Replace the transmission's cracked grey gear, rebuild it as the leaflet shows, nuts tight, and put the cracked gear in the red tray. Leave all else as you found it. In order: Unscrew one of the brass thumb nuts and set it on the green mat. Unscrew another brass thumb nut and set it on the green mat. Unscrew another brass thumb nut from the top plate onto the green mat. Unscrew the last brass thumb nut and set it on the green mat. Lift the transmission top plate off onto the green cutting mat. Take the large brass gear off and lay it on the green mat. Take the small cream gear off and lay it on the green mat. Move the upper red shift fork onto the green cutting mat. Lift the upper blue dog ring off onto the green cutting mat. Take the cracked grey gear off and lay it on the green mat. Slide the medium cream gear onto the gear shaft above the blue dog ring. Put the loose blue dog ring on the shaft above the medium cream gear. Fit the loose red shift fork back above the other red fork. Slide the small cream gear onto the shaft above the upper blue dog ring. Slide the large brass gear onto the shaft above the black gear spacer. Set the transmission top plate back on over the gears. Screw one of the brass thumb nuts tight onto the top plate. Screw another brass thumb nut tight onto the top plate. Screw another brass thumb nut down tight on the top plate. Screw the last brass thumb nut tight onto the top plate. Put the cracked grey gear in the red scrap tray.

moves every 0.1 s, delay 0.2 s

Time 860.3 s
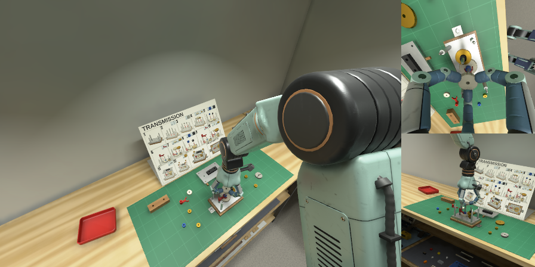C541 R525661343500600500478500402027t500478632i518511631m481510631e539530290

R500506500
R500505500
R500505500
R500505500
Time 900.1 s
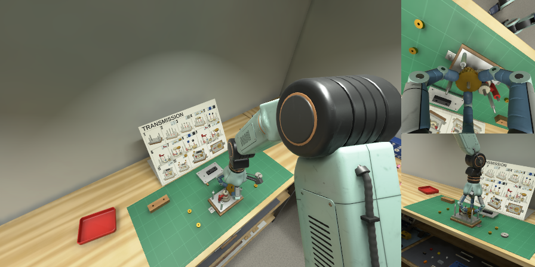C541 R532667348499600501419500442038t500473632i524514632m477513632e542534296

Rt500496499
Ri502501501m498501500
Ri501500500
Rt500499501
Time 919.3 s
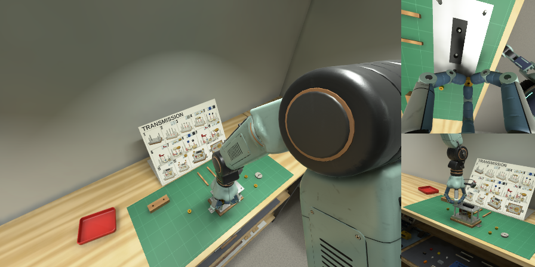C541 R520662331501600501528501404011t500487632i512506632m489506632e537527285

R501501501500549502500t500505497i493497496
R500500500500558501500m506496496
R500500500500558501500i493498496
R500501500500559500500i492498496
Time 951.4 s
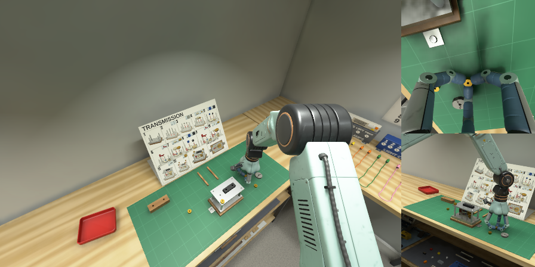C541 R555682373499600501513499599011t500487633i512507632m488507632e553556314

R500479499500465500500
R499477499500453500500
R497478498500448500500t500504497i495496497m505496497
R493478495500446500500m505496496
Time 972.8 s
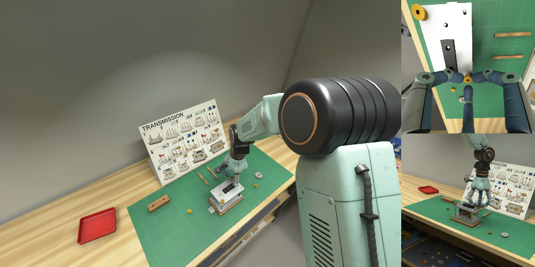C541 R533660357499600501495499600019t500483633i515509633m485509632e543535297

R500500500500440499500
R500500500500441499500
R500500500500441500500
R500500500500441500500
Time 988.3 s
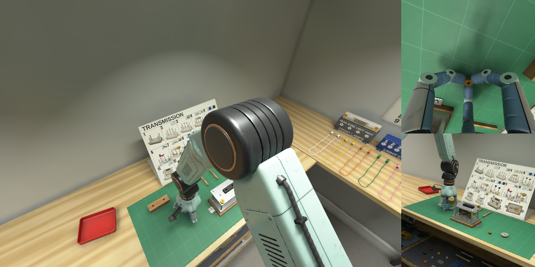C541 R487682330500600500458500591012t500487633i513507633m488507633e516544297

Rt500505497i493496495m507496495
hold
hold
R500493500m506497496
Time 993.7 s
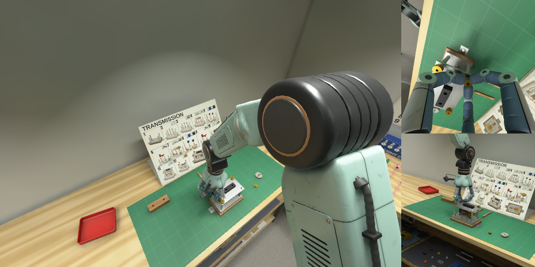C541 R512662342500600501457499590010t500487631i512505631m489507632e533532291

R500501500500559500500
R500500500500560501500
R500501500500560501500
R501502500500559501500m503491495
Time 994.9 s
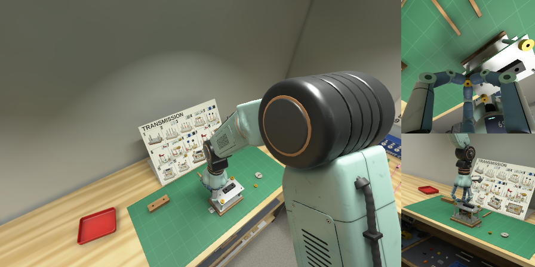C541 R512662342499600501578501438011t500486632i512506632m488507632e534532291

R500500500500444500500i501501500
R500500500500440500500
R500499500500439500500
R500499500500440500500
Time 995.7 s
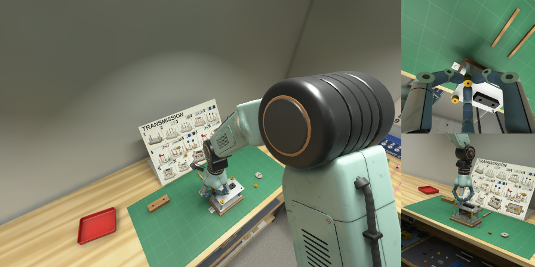C541 R512662342499600500575500566017t500483632i514507632m485508632e534532291

R500499500500441500500
R500499500500440500500
R500499500500440500500
R500499500500440500500
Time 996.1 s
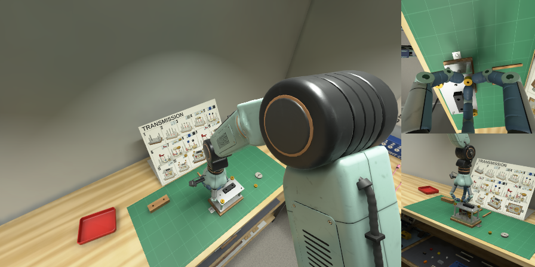C541 R512661342499600501495499600018t500483632i515508633m485509633e534531290

R500499500500441499500
R500500500500440499500
R500500500500441500500
R500500500500440500500
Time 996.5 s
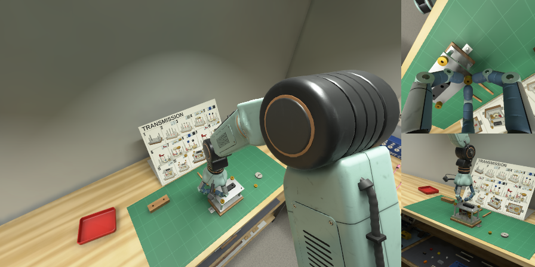C541 R512660342500600501426499567018t500483632i515508633m485509633e534531290

R500500500500440500500
R500500500500441500500
R500500500500440500500
R500500500500441499500
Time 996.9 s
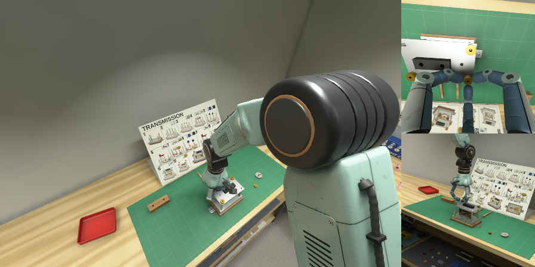C541 R512660342500600501401500484018t500483632i515508633m485509633e534531290

R500500500501441499500
R500500500500440500500t500505500i496498500m504497500
R500500500500441500500
R500500500500444500500t500505500i495498500m505497500
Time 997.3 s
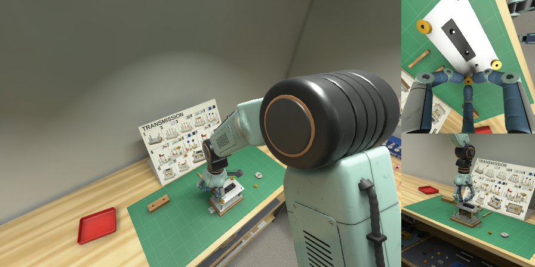C541 R512660342500600501461501408018t500483633i515508633m485509633e534531290

R500500500500466500500t500499500i499499500m501500500
R500501500500487500500t500501498i497497497m504499497
R500501500t500504497i494495495m507497495
Rt500506496i492494493m509496493
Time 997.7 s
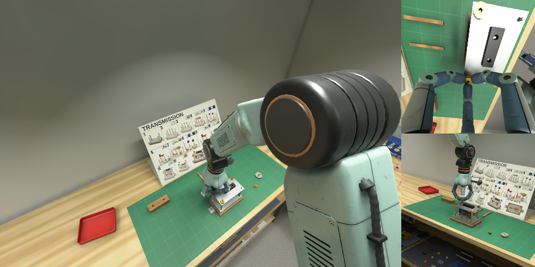C541 R512660342500600501524501403012t500486633i512508633m488506634e534531290

R500500500500505500500i493495495m508497495
R500500500500525500500
R500500500500547500500t500503499i495497497m505498497
R500500500500558500500t500503498i494497496
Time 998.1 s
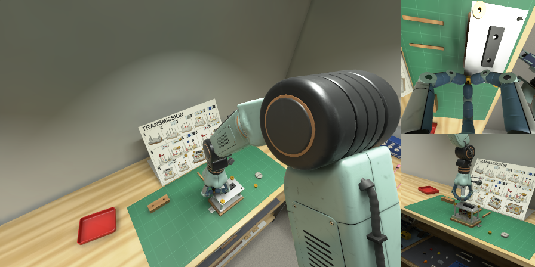C541 R512660342500600501517501402010t500487632i512506632m489506632e534531290

R500500500500560500500t500504498m506496496
R500500500500560500500t500505497i493496495m507496495
R500500500500559500500i492496495m507495495
R500500500500560500500
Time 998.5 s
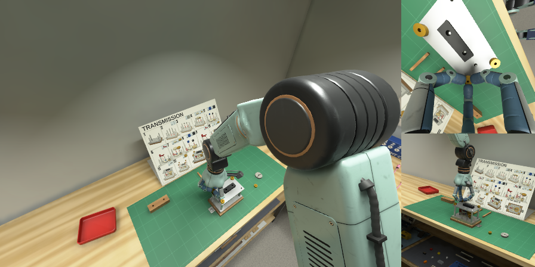C541 R512660342500600501437501422010t500487632i512506632m489507632e534531290

R500500500500559501500
R500500500500559501500
R500500500500560500500
R500501500500559500500
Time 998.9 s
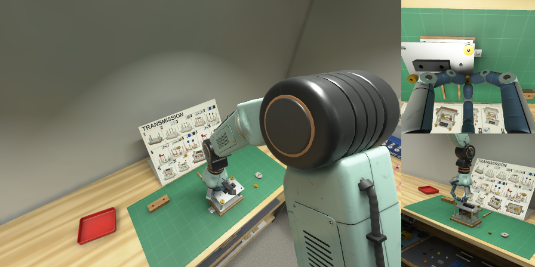C541 R512660342500600501401500489010t500487632i512506632m489507632e534531290

R500501500500560500500
R500500500500560500500
R500500500500560500500
R500501500500560501500
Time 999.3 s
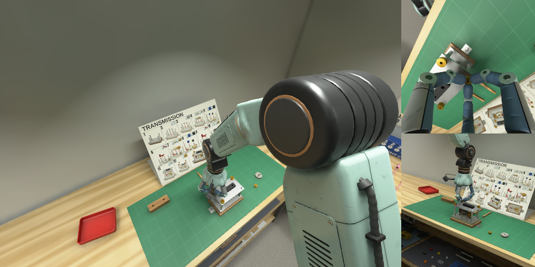C541 R512660342500600500438500578010t500487632i512506632m489507632e534531290

R500501500500559501500
R500500500500559500500
R500500500500559500500
R500501500500560500500
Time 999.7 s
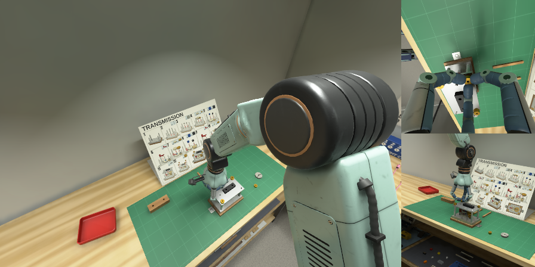C541 R512661342499600500523500597010t500487632i512506632m489507632e534531290

R500501500500559500500
R500500500500559500500
R500500500500559500500
R500501500500560500500
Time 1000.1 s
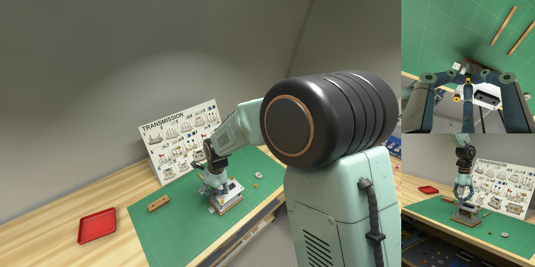C541 R512661342499600500590501543010t500487632i512506632m489507632e534531290

R500501500500560500500t500504498i494498496m505495496
R500500500500559500500t500501500i498499499m502498499
R500500500500551500500t500499500i501500500m499501500
R500501500500509500500t500497500i503502500m497502500
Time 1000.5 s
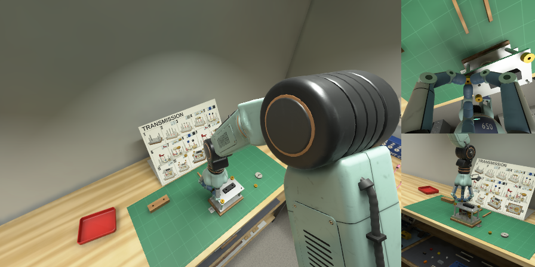C541 R512661342499600501590501456010t500487632i512506632m489506632e534531290

R500501500500466499500t500496500i503502500
R500500500500444499500t500497500
R499500500500440500500t500499500m498501500
R500500500500441500500
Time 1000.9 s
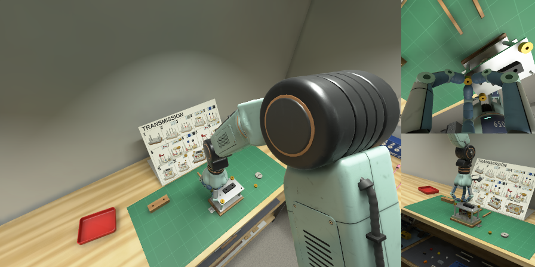C541 R512661342500600501592501461016t500484632i514508632m486508633e534531290

R500500500500441500500
R500500500500440500500t500499500
R500500500500440500500
R500500500500441500500
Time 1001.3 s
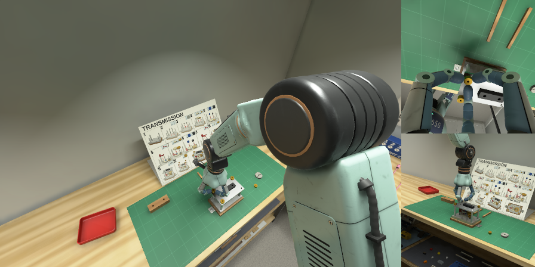C541 R512661342500600501588500548018t500483632i515508633m485509633e534531290

R500499500500440500500
R500500500500440500500
R500500500500440500500
R500500500500440500500
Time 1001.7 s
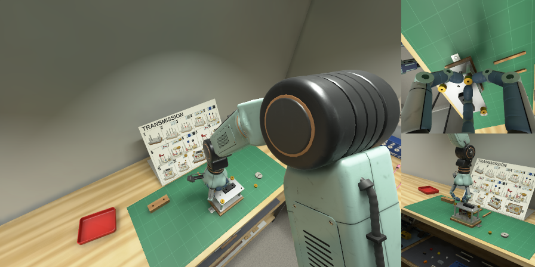C541 R512660342499600501517499598019t500482632i515508633m485509633e534531290

R500500500500440499500
R500500500500441499500
R500500500500440500500
R500500500500440500500
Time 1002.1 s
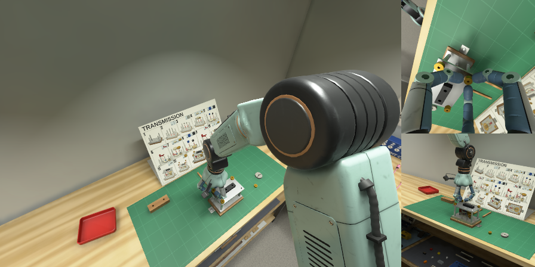C541 R512661342500600501434499575019t500482632i515508633m485509633e534531290

R500500500500441499500
R500500500500442499500
R500500500500440500500
R500500500500440500500
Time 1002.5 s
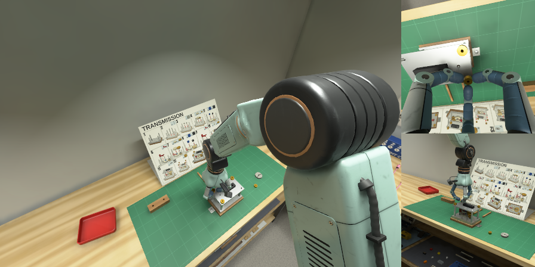C541 R512661342500600501400500496019t500482632i515508633m485509633e534531290

R500500500500442500500
R500500500500440500500
R500500500500439500500t500505501i496498500m504497500
R500500500500440500500
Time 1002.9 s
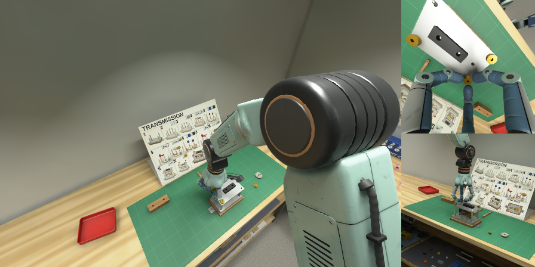C541 R512661342499600501441500419019t500482632i515508633m485509633e534531290

R500500500501445500500t500505500i496498500m504498500
R500500500501465500500m505498500
Rt500501498i497498498m503499498
R500500500500498500500t500504497i494496495m506497495
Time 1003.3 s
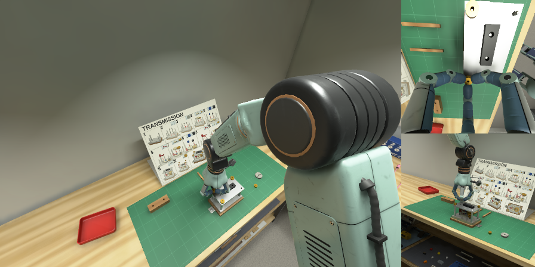C541 R512660342499600501520501402012t500487633i512508633m488507633e534531290

Rt500505496i493495494m507497494
Rt500502498i496497497m504498497
R500501500500505500500
R500500500500525500500t500503499i496496497
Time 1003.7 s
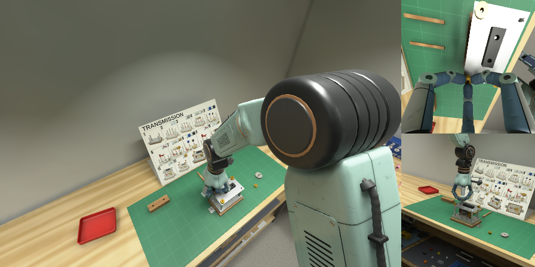C541 R512660342499600501524501403010t500487632i511507632m489506632e534531290

R500500501500547500500t500503499
R500501501500557500500
R500501500499559500500
R500501500499559500500t500503498i494496496m504496496
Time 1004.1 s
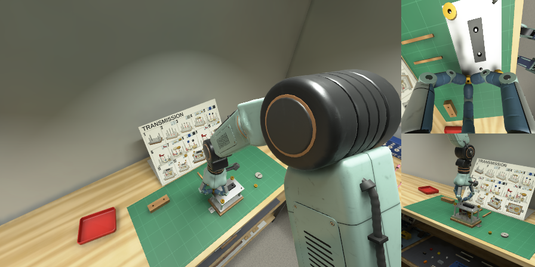C541 R512660342500600501477501403010t500487632i512507632m489507632e534531290

R500501500500560500500m505496496
R500501500500559500500t500504498i493496495
R500501500500559500500m506495496
R500501500500559500500
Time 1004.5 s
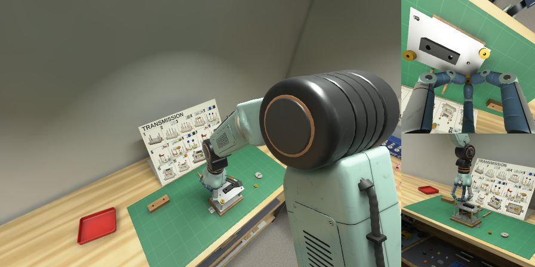C541 R512660342500600501409500458010t500487632i512506632m489507632e534531290

R500501500500561501500i492495494m506495495
R500501500500560501500
R500501500500560500500
R500501500500560500500
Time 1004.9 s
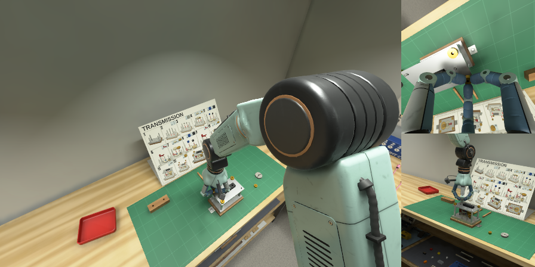C541 R512660342500600501410499544010t500487632i512506632m489507632e534531290

R500501500500559500500
R500501500500560501500
R500501500500559501500
R500501500500559500500
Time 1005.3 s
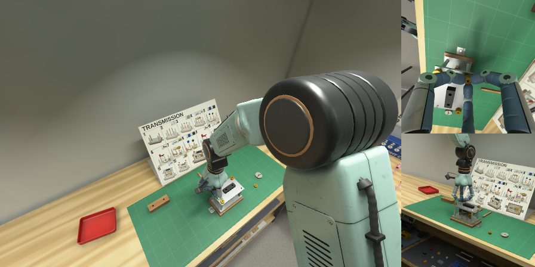C541 R512660342500600500478500598010t500487632i511506632m489507632e534531290

R500501500500560500500
R500501500500561500500
R500501500500559500500
R499501500500560500500
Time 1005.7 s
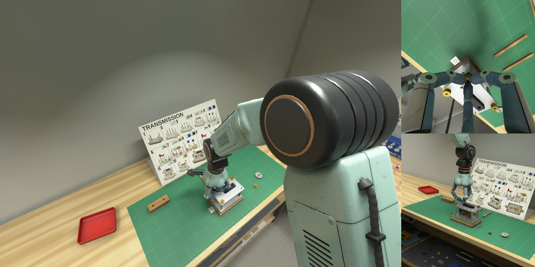C541 R512660342499600500563500578010t500487632i511506632m489507632e534531290

R499501500500559500500
R500501500500558500500
R500501500501560500500t500503498i494496495m505496496
R500501500501560500500t500501500i498499499m502499499
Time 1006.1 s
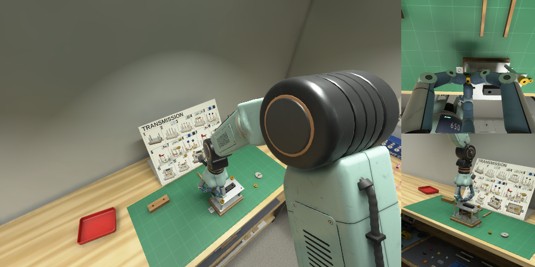C541 R512661342499600500600501500010t500487632i511506632m489507632e534531290

R500501500500552500500t500499500i501501500m499501500
R499501501500509500500t500497500i503502500m497502500
R500501501500465500500t500497500
R500500500500444500500
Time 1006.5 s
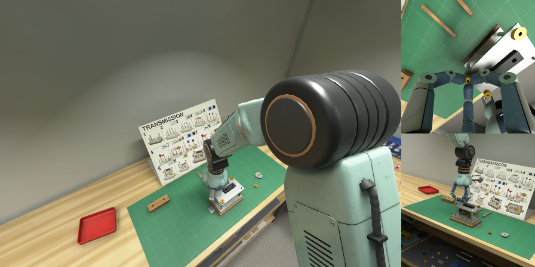C541 R512661342499600501572501431011t500486632i512507632m489507632e534531290

R500500500500440500500t500499500m498501500
R500500500500440500500t500499500
R500500500500441500500
R500499500500440500500t500499501m499500501
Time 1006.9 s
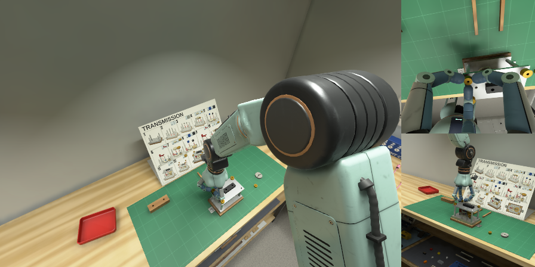C541 R512661342499600501600501505017t500484632i514508632m486509632e534531290

R500499500500440500500
R500500500500441500500i501501500
R500500500500441500500
R500500500500442500500
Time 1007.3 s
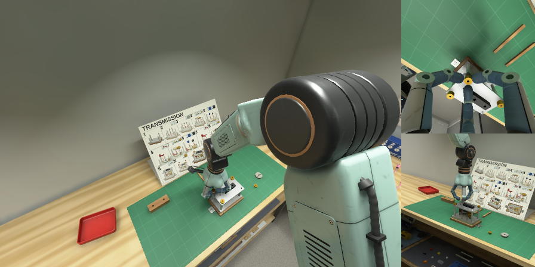C541 R512660342499600500558500582019t500483633i514508632m485509633e534531290

R500500500501440500500
R500500500500441500500
R500500500500441499500
R500500500500441499500
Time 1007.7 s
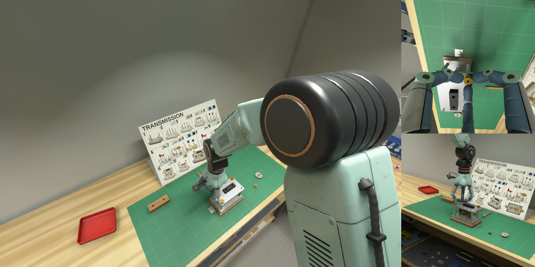C541 R512661342499600501483499599020t500482633i515509632m484509633e534531290

R500500500500441500500
R500500500500440500500
R500500500500441500500
R500500500500440500500
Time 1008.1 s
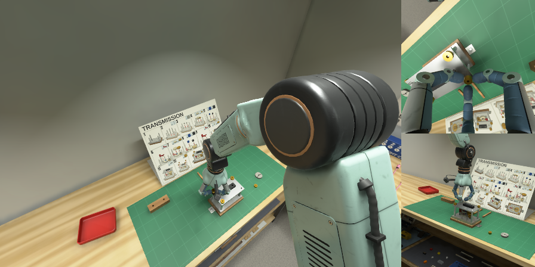C541 R512661342500600500413500548020t500482633i515509632m484509633e534531290

R500500500500441500500
R500500500500441500500
R500500500500440500500
R500500500501441500500
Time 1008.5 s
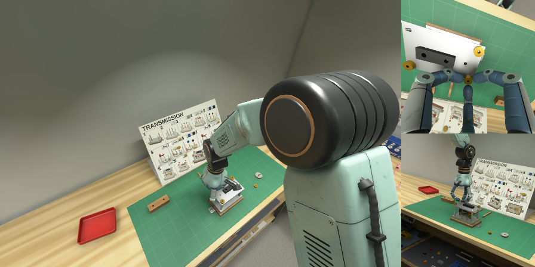C541 R512661342500600501412500452020t500482633i515509632m484509633e534531290

R500500500501440500500t500505500i496497500m505497500
R500500500500440499500
R500500500500445499500t500505500m505497500
R500500500500466500500t500505500i496498500m501500499
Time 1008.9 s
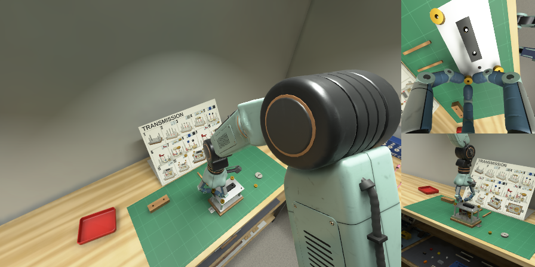C541 R512660342499600501483501401015t500485633i514508632m486508633e534531290

R500500500500487500500t500501499i498499499m503499498
Rt500502497i495497496m506497496
Rm506497496
R500501500500505500500i496497497
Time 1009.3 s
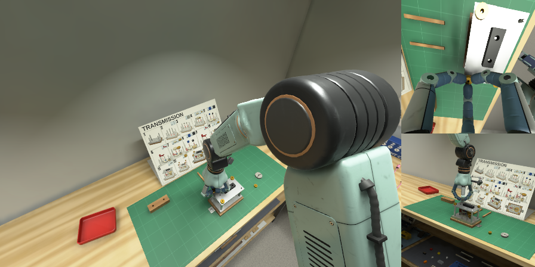C541 R512660342500600501525501403011t500487633i512508633m488507633e534531290

R500501500500525500500m505498497
R500500500500547500500
R500500500500558500500
R500501500500559500500
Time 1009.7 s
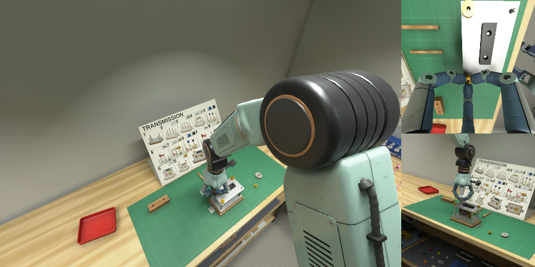C541 R512660342500600501509501400010t500487632i512507632m489506632e534531290

R500501500500560500500
R500501500500560500500
R500501500500561500500
R500501500500560500500
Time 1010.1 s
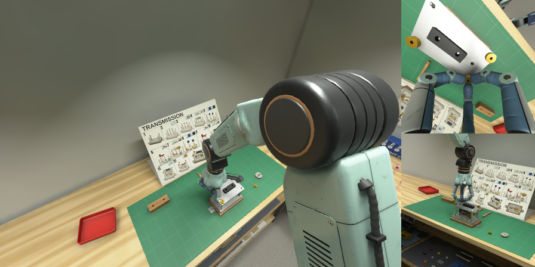C541 R512660342500600501422501438010t500487632i512506632m489507632e534531290

R500501500500560501500
R500501500500560501500
R500501500500560500500
R500501500500559500500
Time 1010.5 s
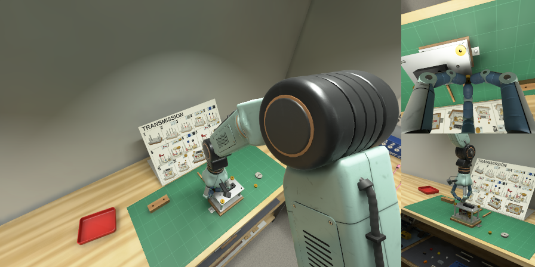C541 R512660342500600501403500523010t500487632i512506632m489506632e534531290

R500501500500559500500
R500501500500559500500
R500501500500559500500
R500501500500560501500t500502499i495498497m503497498
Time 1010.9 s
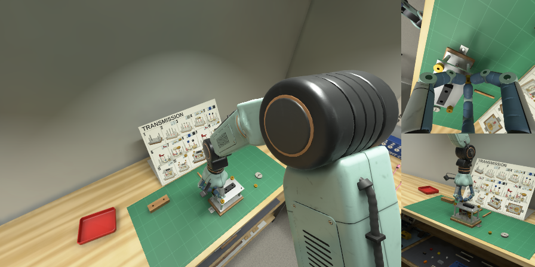C541 R512660342500600500457500590010t500487632i512506632m489507632e534531290

R500501500500559501500
R500501500500559500500
R500501500500560500500
R499501500500560500500
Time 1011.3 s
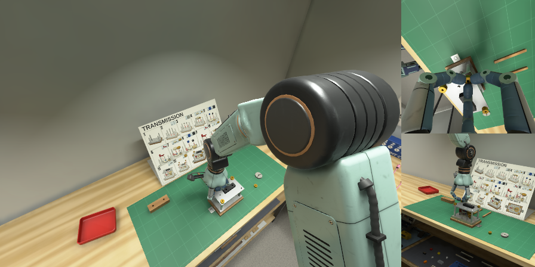C541 R512660342499600500544500590010t500487632i512506632m489506632e534531290

R500501500500559500500
R500501500500559500500
R500501500500559500500
R500501500500561500500i497498497
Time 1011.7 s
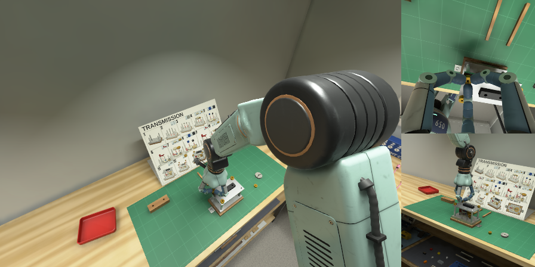C541 R512661342499600500597501522010t500487632i512506632m489506632e534531290

R500501500500560500500t500501500i499499500m501499500
R500501500500552500500t500499500i501501500m499501500
R500501501500510500500t500496500i503502500m497502500
R500501501500465500500
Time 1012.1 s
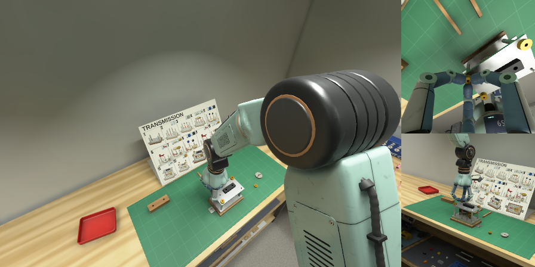C541 R512660342499600501579501438010t500487632i512506632m489506632e534531290

R500500500500445500500
R500500500500440500500m498501500
R500500500501439500500
R500500500500440500500
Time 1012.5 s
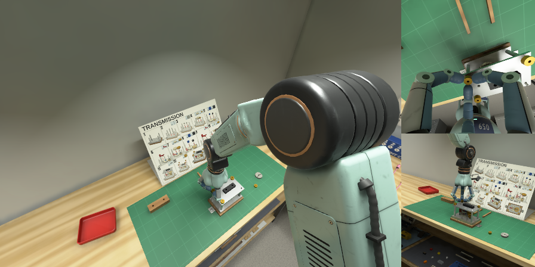C541 R512661342499600500598501482017t500483632i514508632m486508632e534531290

R500500500500440500500
R500500500500440500500t500499501
R500500500500442500500i501501501
R500500500500442500500
